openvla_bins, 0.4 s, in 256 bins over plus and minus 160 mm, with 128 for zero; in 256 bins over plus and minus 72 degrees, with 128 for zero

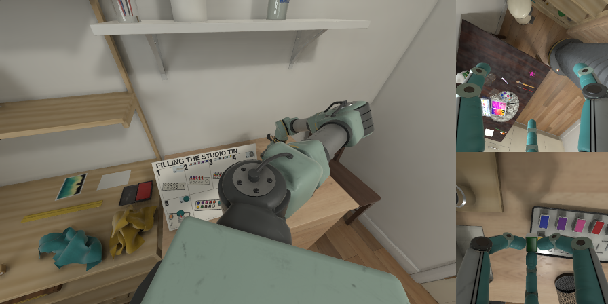R 234 60 849, -8 71 70, 97 21 -11, 19, tips 0 -19 133, 15 9 132, -14 7 132. L -467 402 -121, 0 74 67, 27 -65 71, 142, tips 0 82 147, 71 -41 147, -71 -41 147. Base. Head -74 42. Camera 683, 0 -74 -67

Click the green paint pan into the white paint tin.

159 151 141 128 131 132 7 128 128 128 128 128 128 128 128 128 128 128 128 128 128 128 255 128 128 128 128 128 128 128 128 128 128 128 128 128 128
